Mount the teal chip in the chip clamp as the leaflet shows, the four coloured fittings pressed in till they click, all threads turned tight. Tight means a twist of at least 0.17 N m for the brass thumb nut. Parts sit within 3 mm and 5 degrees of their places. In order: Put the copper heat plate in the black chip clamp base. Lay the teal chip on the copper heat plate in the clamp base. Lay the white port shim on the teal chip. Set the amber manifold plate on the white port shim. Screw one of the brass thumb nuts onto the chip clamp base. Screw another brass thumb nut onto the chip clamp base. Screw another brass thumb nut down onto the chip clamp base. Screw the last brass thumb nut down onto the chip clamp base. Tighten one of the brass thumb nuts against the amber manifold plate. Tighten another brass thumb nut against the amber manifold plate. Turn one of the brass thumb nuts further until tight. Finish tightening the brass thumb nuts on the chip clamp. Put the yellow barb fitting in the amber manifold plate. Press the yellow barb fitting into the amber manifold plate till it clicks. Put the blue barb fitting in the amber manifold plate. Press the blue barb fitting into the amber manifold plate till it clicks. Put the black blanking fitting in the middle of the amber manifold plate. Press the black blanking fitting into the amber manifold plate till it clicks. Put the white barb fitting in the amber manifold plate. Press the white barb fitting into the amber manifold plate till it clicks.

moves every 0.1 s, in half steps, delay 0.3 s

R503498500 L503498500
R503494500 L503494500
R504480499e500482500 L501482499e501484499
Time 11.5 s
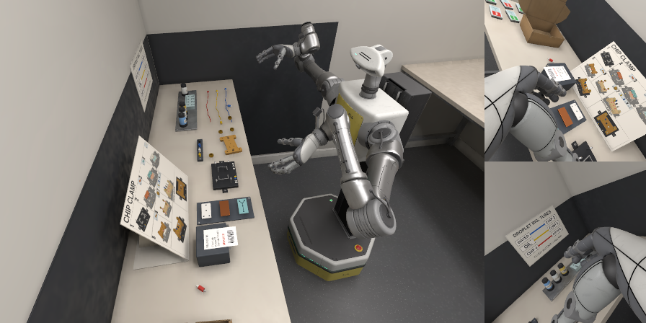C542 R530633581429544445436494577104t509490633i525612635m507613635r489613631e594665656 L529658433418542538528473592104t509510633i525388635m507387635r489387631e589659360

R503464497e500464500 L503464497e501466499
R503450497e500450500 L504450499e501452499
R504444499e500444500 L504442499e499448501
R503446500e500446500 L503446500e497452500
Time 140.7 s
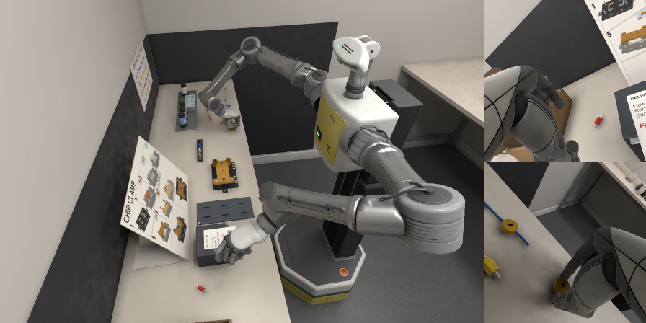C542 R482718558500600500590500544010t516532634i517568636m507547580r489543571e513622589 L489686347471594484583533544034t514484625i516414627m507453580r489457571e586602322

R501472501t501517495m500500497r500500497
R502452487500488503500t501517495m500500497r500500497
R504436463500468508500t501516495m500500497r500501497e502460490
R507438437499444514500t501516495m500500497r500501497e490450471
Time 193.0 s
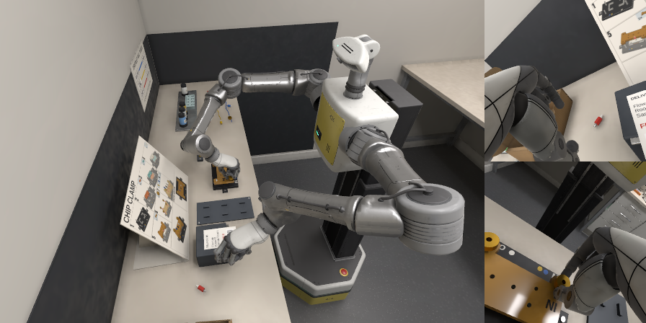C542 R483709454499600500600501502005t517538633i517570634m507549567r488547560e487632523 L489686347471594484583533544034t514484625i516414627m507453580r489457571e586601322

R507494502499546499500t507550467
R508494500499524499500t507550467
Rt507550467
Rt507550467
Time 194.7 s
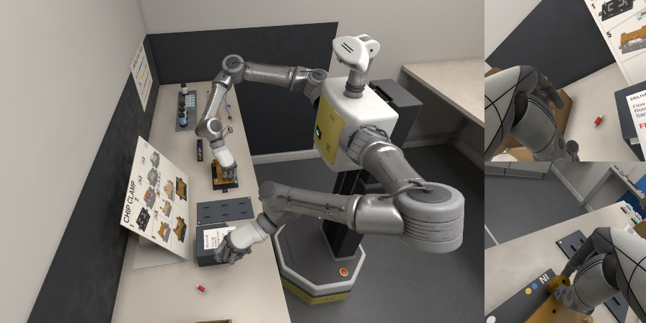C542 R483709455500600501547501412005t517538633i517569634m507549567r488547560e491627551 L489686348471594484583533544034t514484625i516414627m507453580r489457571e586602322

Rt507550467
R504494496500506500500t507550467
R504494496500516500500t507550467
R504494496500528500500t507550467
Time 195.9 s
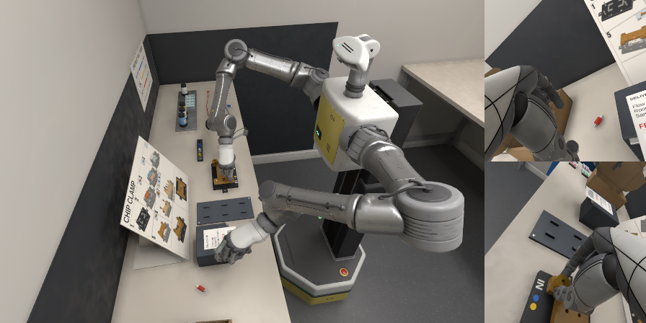C542 R484709455500600500493500400005t517538633i517569634m507549567r488547560e494609549 L489686348471594484583533544034t514484625i516414627m507453580r489457571e586602322

Rt507550466
Rt507550467
Rt502529487i504469487
Rt500499500i500499500
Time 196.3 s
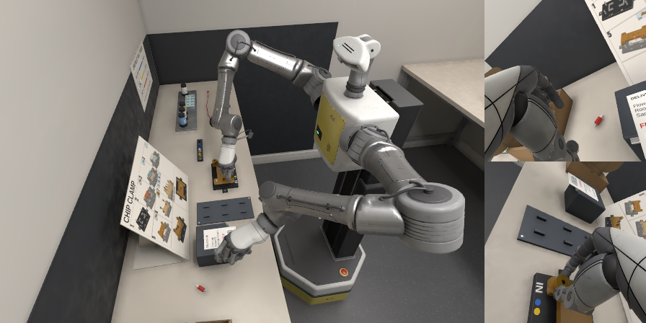C542 R484709455500600500476500403005t517538633i518569634m507549567r488547560e496599541 L489686347471594484583533544034t514484625i516414627m507453580r489457571e585602322

Ri499501500
R504496499500502500500
Rt501503499i500502500
Rt500503499i500502500
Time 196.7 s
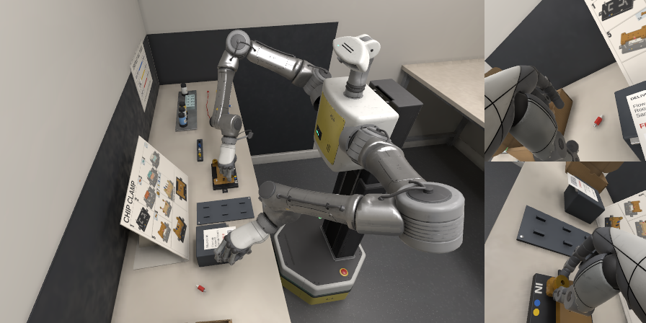C542 R484709455500600500476500403007t516535634i519568634m507549567r488547560e496598541 L489686347471594484583533544034t514484625i516414627m507453580r489457571e586602322

Rt500501499i500503500
Ri500502500
R503498500500494500500t500501498i500499500
R503498500500486500500t501502499
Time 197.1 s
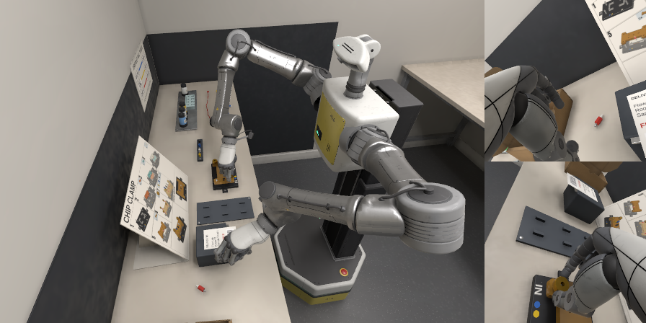C542 R484709454500600500475500403011t516533634i518571634m507549567r488547560e496598540 L489686347471594484583533544034t514484625i516414627m507453580r489457571e586602322

R503498503500478500500t501503499i500497500
R503498503500470500500t501504499
R503498503500452500500t501504499i500497500
R501498501500426500500t501505498
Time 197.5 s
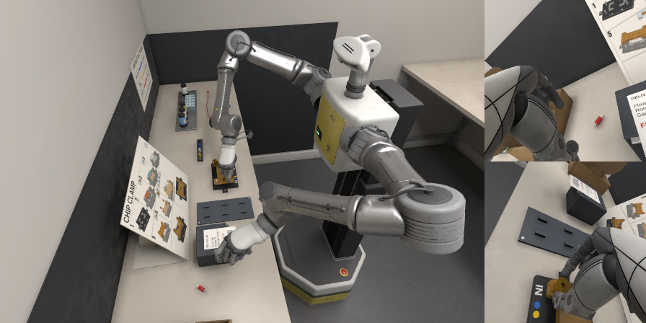C542 R484709454500600500480500402012t516532633i518571634m507549567r488547560e495600542 L489686347471594484583533544034t514484625i516414627m507453580r489457571e586602322

R500498503499408499500t501506498
R501500501499402499500t501506497i500497499
R503500500499400499500t501506498i500496499
R503498497500400500500i500495499
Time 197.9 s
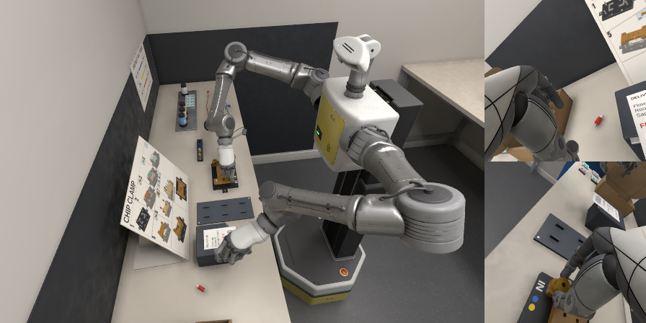C542 R484708454499600501514501401010t516533632i518570634m507549567r488547560e492618553 L489686347471594484583533544034t514484625i516414627m507453580r489457571e586602322

R504498499500400500500t501505499i501495499
R504498499501400499500t501506498i501494498
R503498500501400499500t501507498e488500393
R503498497503400500500t501508498i501493498 Le496504501
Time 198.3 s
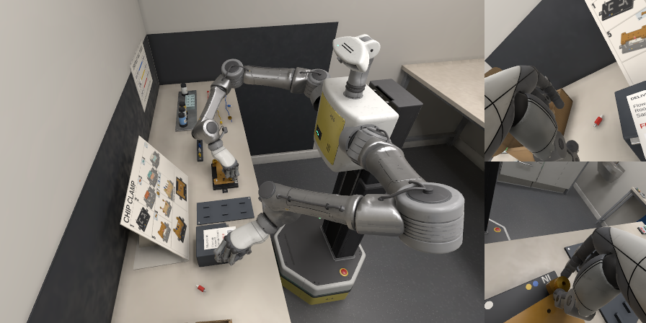C542 R484709455499600500575500434008t516535631i517570634m507549567r488547560e489633546 L489686347471594484583533544034t514484625i516414627m507453580r489457571e586602322

R504498499503402503500
R506498500503400503500t499499501i500500501m499498512r501497511
R504498502501406501500t499503500i500495499m500498510r501497508
R506498500503418500500t500507499i501492498m500500503r500499502
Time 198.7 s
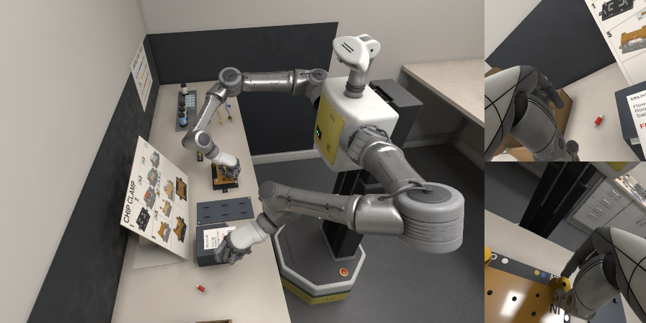C542 R484709454500600499600499498008t516535631i517569634m507549567r488547560e487634527 L489686347471594484583533544034t514484625i516414627m507453580r489457571e586602322

R503498500504442502500t500504499i500496499m500500497
R503498500501470501500t500503500i500498500
R503498503t500501500i500500501m500500497r500501497
Rt500500501i500500501m500501498r500501498
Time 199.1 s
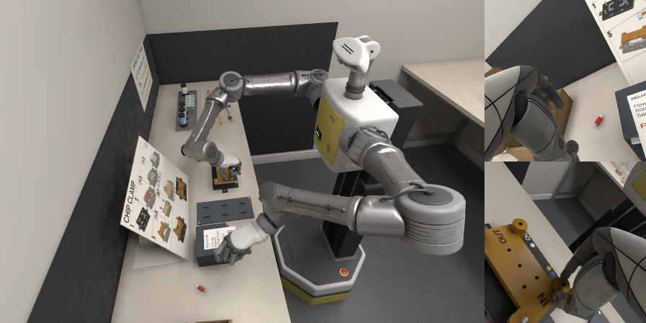C542 R484708454501600499581500559008t516534633i517568634m507547576r489544568e488631512 L489686347471594484583533544034t514484625i516414627m507453580r489457571e586602322

R501500504501500501500t500499500i500501500m500501500r501500500
Rt501513497i502487496m500500502r500499502
Rt503533487i505469486
Rt507548472i509454471m500500499r500501500
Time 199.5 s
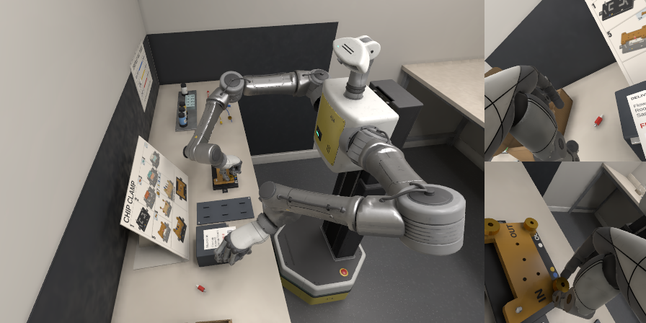C542 R484708454500600499573500569010t516533633i517569635m507547571r489545563e488630510 L489686347471594484583533544034t514484625i516414627m507453580r489457571e586602322

Rt508550468i510453467m500501497r500501498
R503498503500506500500t508551467i510451466m500500497r500501497
R506496503500514500500t508550468m500501497r500501497
R507496504500526500500t507548469
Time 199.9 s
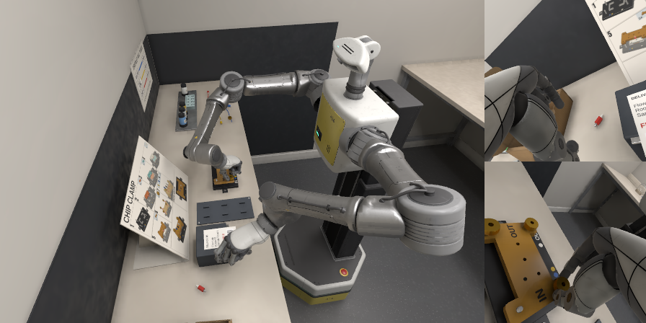C542 R484709454500600500573500569006t516536633i518567634m507547573r489545565e488630510 L489686347471594484583533544034t514484625i516414627m507453580r489457571e586602322

R507496504500538500500t507548469m500501498
R507496504500544500500t507548469
R506496503500546500500t507548469r500500499
R504496504499538499500t507549468
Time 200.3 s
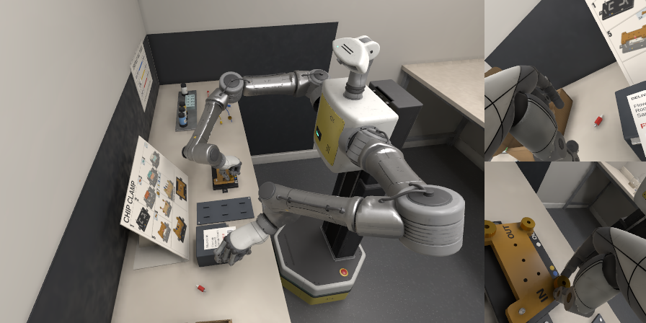C542 R484709454500600500579500562005t517538632i517569634m507548569r489546561e488631511 L488686347471594484583533544034t514484625i516414627m507453580r489457571e586602322

R504496504499522499500t507549468
Rt507549468
Rt507549468
Rt507549468
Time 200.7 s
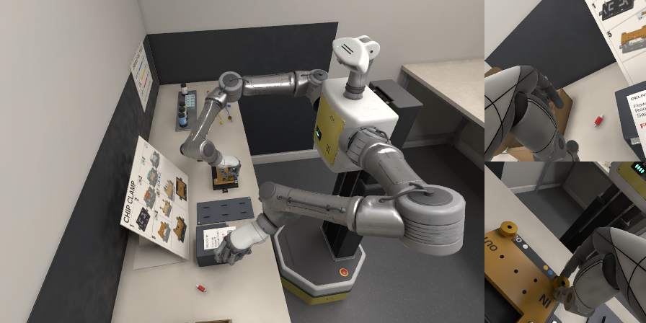C542 R484709454500600500593500536005t517537632i518568633m507549568r489546560e487633516 L489686347471594484583533544034t514484625i516414627m507453580r489457571e586602322

R507498504500506500500t507549468
R507498504500516500500t507549468
R504496504500528500500t507549468
R504496504500538500500t507549468e499500528
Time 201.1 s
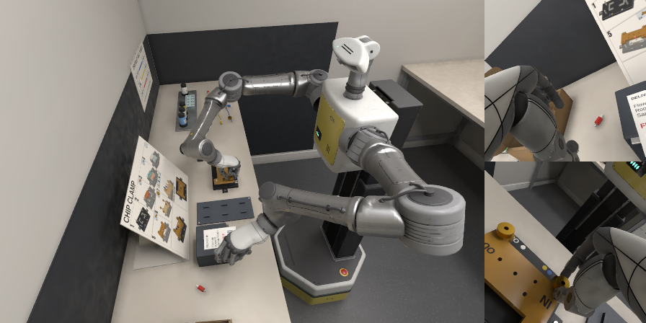C542 R484709454500600500594500534005t517537633i518568633m507549568r489546560e487634517 L489686347471594484583533544034t514484625i516414627m507453580r489457571e586602322

R504498504500544500500t507549468
R504496504499546501500t507549468
R506496503497538500500t507549468
Rt507549468
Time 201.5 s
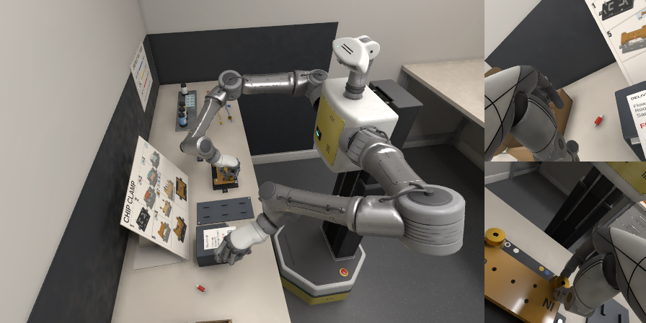C542 R484709454500600501599500515005t516537633i518568633m507549568r489546560e487634521 L489686347471594484583533544034t514484625i516414627m507453580r489457571e586602322

Rt507549468i510450468
R506498503500504500500t507549468
Rt507549468
Rt507549468
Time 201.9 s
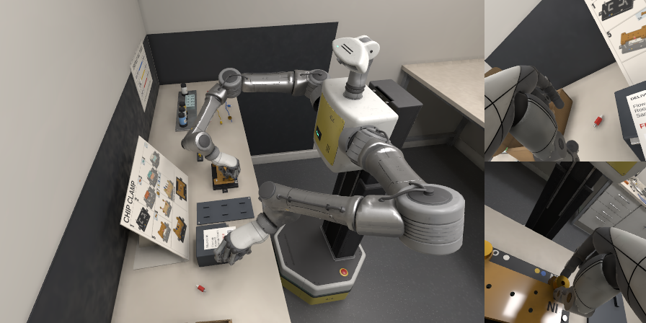C542 R484709454500600500600500495005t516537633i518568633m507549568r489546560e487634527 L489686347471594484583533544034t514484625i516414627m507453580r489457571e586602322

R506496503500506500500t507549468
R506496503500516500500t507549468
R506498503500532500500t507549468
R506498503499550499500t507549468
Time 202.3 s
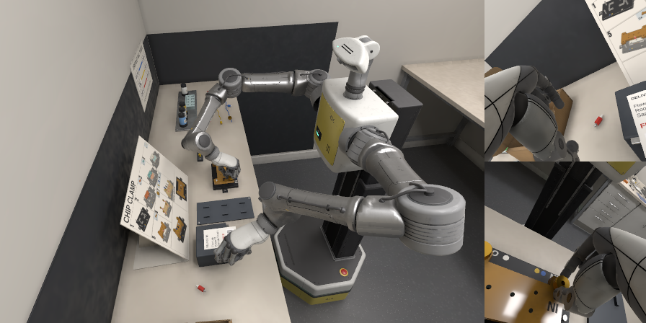C542 R484709454500600500600500494005t516537633i518568633m507549568r489546560e487634527 L489686347471594484583533544034t514484625i516414627m507453580r489457571e586602322

R506496503499560499500t508549468
R506496503499564499500t508549468
R506496503500552500500t508549468
R506496503500530500500t508549468
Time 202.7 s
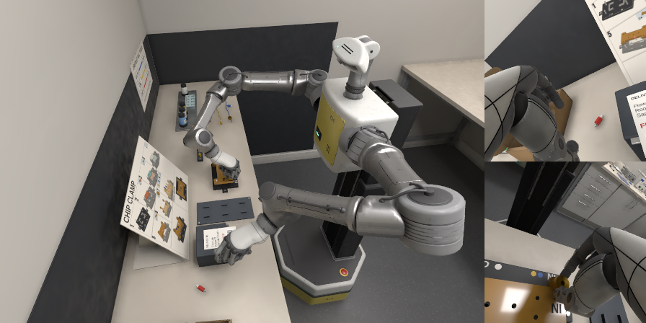C542 R483709454500600500597500475005t516537633i518568633m507549568r489546560e487634532 L489686347471594484583533544034t514484625i516414627m507453580r489457571e586602322

Rt508549468
Rt508549468
Rt508549468
Rt503528488i503471488
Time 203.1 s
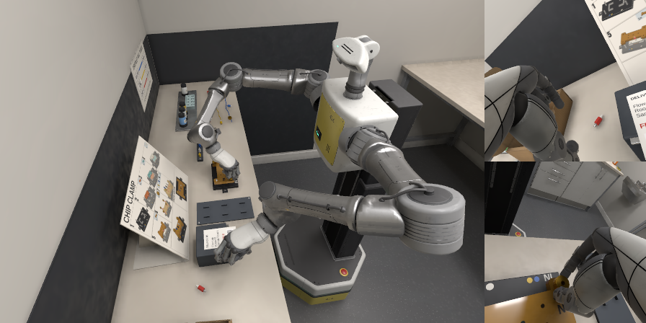C542 R483709454500600501583501445006t516537633i518569633m507549568r489546560e488633541 L489686347471594484583533544034t514484625i516414627m507453580r489457571e586602322

Rt500499500i500499500
Ri499501500
Ri498502500
Rt500502499i499501499
Rt500501499i499501500
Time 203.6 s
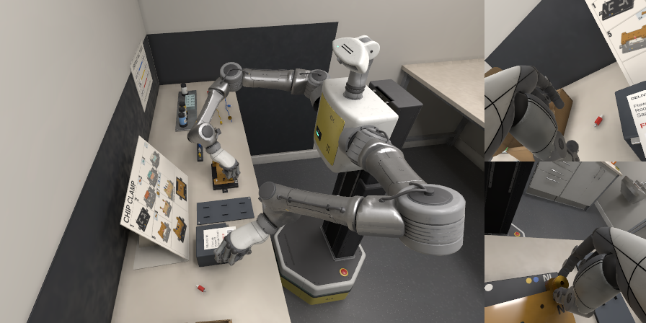C542 R483709454500600501583500445006t516536633i521568634m507549568r489546560e488633541 L489686347471594484583533544034t514484625i516414627m507453580r489457571e586602322

Rt500497499i499505500m500500501r500500501
Rt499493500i499510501m500499506r500498505
R503488503t498490501i498509501m500498508r500499506
R501472504t499494501i499505501m500498508r500499506
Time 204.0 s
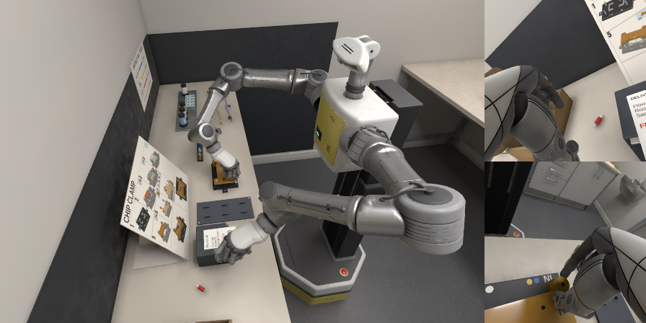C542 R484708454500600501583500444011t516533633i519570634m507549568r489546560e488633542 L489686347471594484583533544034t514484625i516414627m507453580r489457571e586602322

R500460527498492504500i499500501m500500506r500499506
R500458568500478511500t500501501
R500466606501466518500i500498500m500501503r500499503
R503476626502458520500i500498500
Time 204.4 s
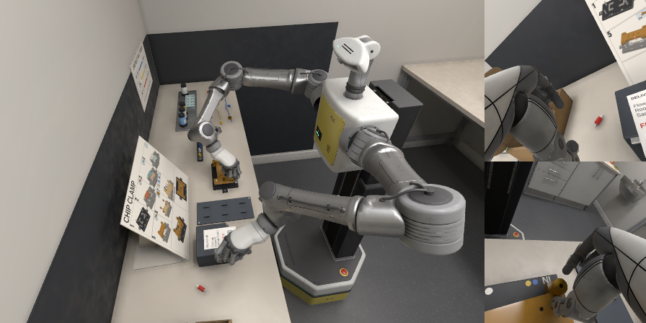C542 R484706454500600501583500444023t514524633i517580635m507547576r489545566e488632542 L489686347471594484583533544034t514484625i516414627m507453580r489457571e586602322

R502484635505456520500i500497500r500500501
R501488636508456523500e538460576
R501490636511456520500e541460571
R501492636512454516500
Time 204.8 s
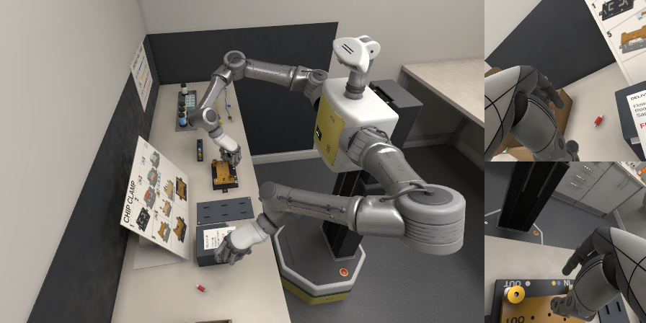C542 R483699472489599499592510462022t514525634i517579635m507547580r489543571e492624555 L489686347470594484583533544034t514484625i516414627m507453580r489457571e586602322

R499494637512456513500
R497496637514456509500
R498500636515456505500
R498502636516456499500e545486548
